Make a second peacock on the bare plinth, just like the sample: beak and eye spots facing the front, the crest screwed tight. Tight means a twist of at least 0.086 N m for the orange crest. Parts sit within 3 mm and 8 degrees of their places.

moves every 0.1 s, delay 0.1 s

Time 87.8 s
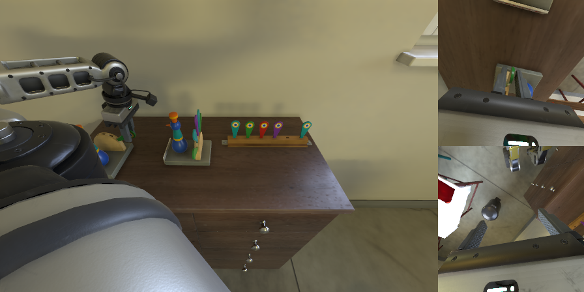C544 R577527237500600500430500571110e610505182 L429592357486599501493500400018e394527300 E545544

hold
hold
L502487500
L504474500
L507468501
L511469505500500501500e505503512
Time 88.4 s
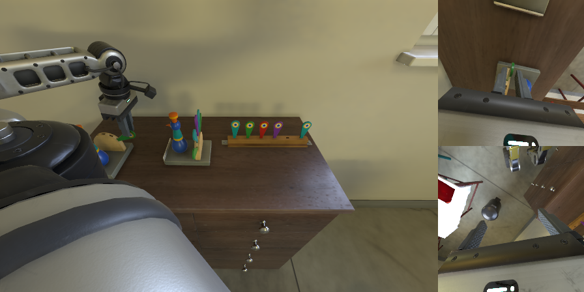C544 R577527237500600500430500571110e610505182 L431583357486599501493500400018e394527300 E545544

L522480516500500504500e513504529
L532493528500500506500e524505546
L540500535500499508500
L545500538501499509500
L548501538501499509500
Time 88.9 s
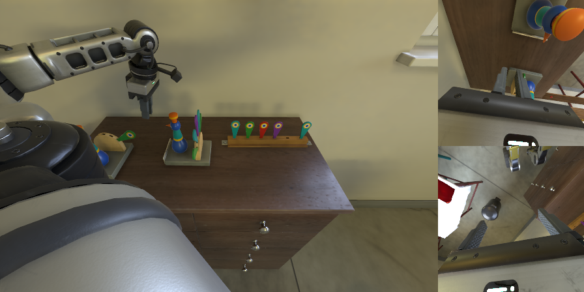C544 R577527237500600500430500571110e610506182 L450578372474597501494500400018e410530324 E545544

L549501536501499509500
L552501531501499509500
L555500525501500508500
L558500517501500507500e562499524
L560500508501499507500e563494517
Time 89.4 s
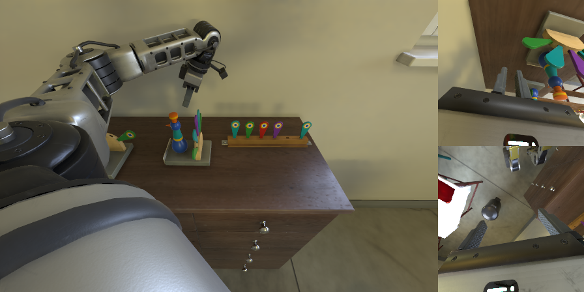C544 R577527237500600500430500571110e610505182 L480578387460591501495499400018e444534344 E545544

L560499499501499505500e559492511
Re500500499 L560500490501500504500e556491504
L559500484501500503500e553491499
L558500480501499502500e551492495
L556501478500499502500e553496491
